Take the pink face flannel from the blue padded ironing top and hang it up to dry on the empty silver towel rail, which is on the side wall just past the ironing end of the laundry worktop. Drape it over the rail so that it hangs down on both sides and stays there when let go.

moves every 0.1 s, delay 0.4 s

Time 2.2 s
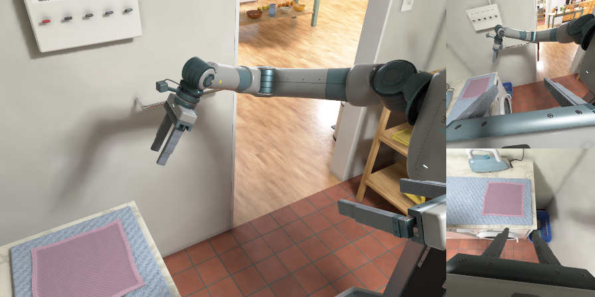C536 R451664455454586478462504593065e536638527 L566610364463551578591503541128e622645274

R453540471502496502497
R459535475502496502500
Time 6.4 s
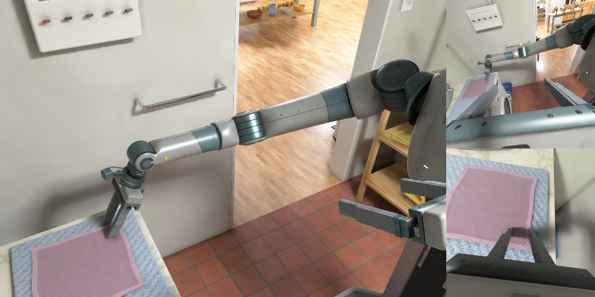C536 R416713435455586477454500589050e524653486 L567610364463550578591503541128e622645274

R503501501500500499490
R503500502501500499490 L501499500
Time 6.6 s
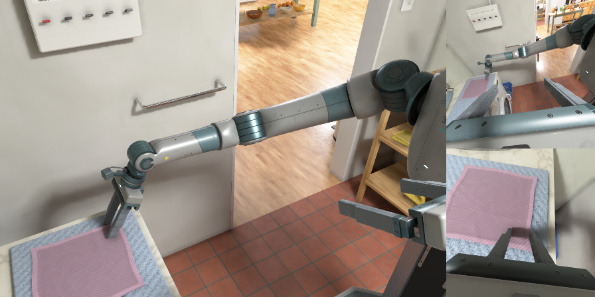C536 R416713435455586477454500589040e524654486 L567610364463550578591503541128e622645274

R504500502501500499490
R504500502501500500490
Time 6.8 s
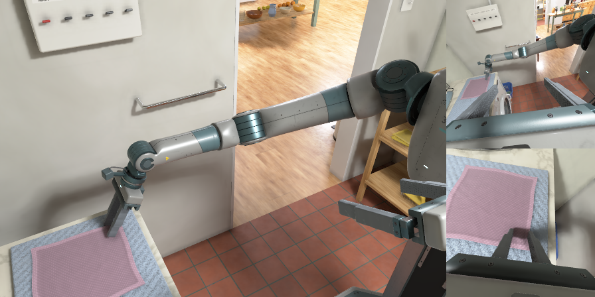C536 R416713435455586477454500589040e524654486 L567610364463550578591503541128e622645274

R504501502500500500490
R504500502500500500495
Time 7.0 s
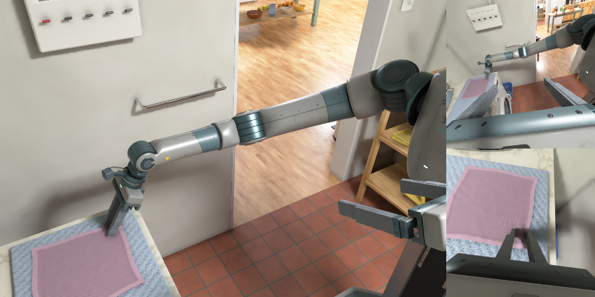C536 R416713435455586476454500589029e524654487 L567610364463550578591503541128e622645274

R504500502500500499495
hold
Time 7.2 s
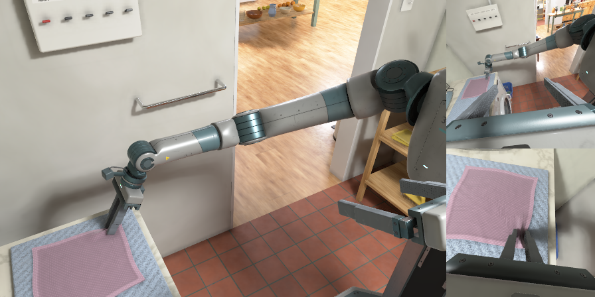C536 R416713435455586477454500589011e524654487 L566610364463550578591503541128e622645274

R503498501
R501489501
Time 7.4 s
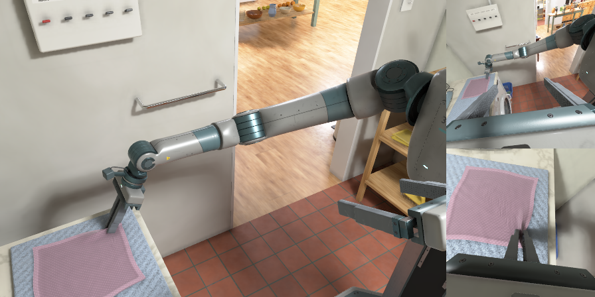C536 R417713435455586477454500589011e524654487 L566610364463550578591503541128e622645274

R499477500500501500490
R498465499
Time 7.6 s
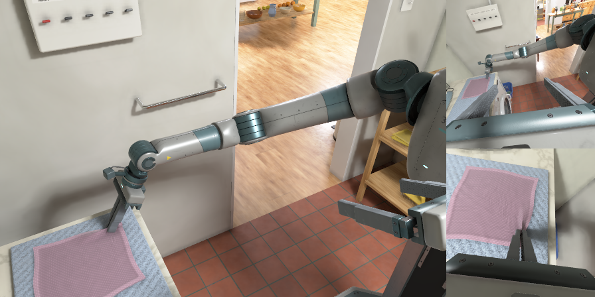C536 R417713435455586477454500589005e524654488 L566610364463550578591503541128e622645274

R499455499500501501500
R502445501500502501500
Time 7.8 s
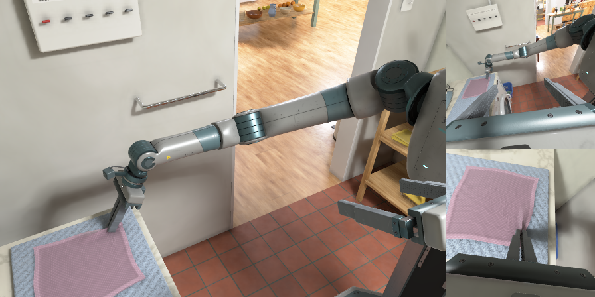C536 R417713435456587477454500589005e524654488 L566610364463550578591503541128e622645274

R505436502500502501500e494481507
R506429503499503502500
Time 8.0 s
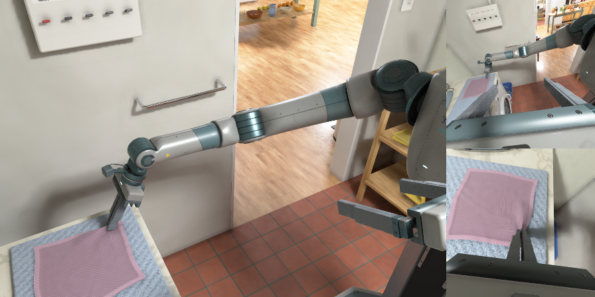C536 R417710435456587477454500589004e524653488 L566610364463550578591503541128e622645274

R507426504499503502500
R507424505499504502500
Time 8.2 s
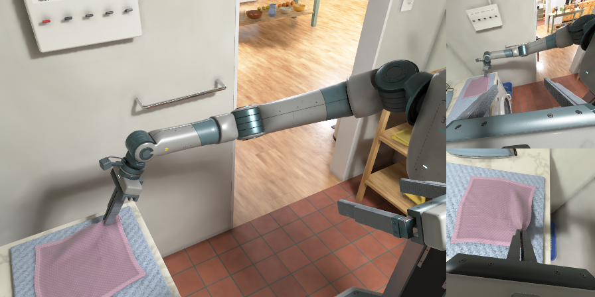C536 R416701435455586477455500589004e523649490 L566610364463550578591503541128e622645274

R509425509499504502500
R511426515499505502500
